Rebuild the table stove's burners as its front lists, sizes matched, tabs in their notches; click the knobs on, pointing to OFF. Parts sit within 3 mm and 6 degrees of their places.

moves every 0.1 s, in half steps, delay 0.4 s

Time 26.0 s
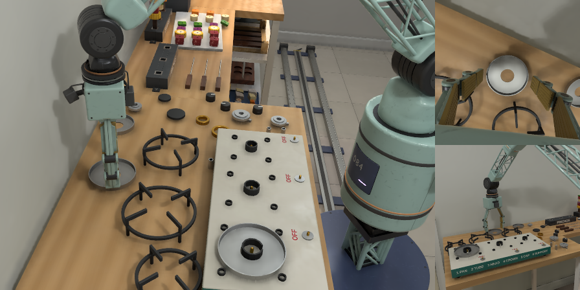C536 R448678467500600500479500598125e536520495

hold
R500500498500500500483
hold
R500500500
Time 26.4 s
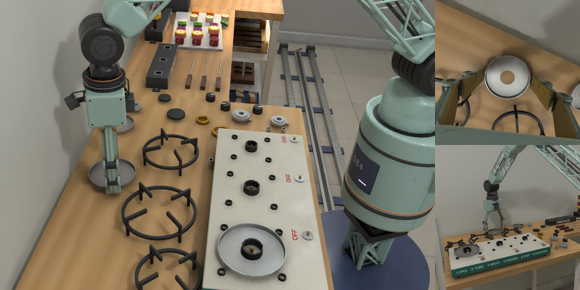C536 R448681467500600500479500598125e535522495

hold
hold
hold
R500500500500500500493
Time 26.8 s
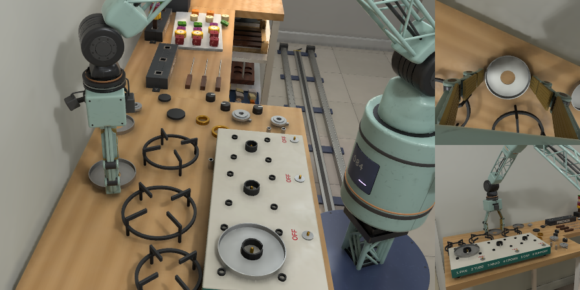C536 R448681466500600500479500598116e535522495

hold
hold
R500484500
R502464500
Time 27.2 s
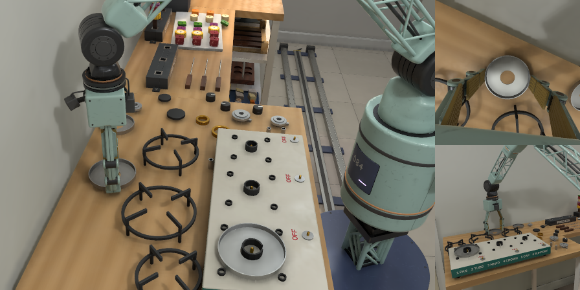C536 R448681467500600500479500598113e535522495

R510438496
R524424493
R555420485
R583424478
R606444469500500498500
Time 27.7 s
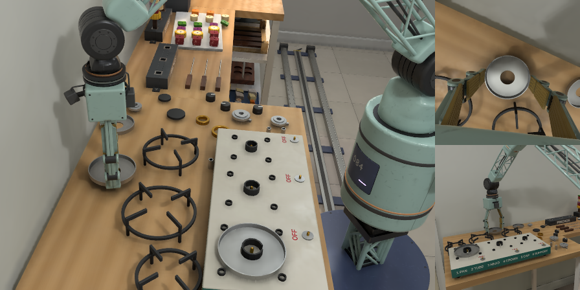C536 R449676466500600500479500598113e537520495

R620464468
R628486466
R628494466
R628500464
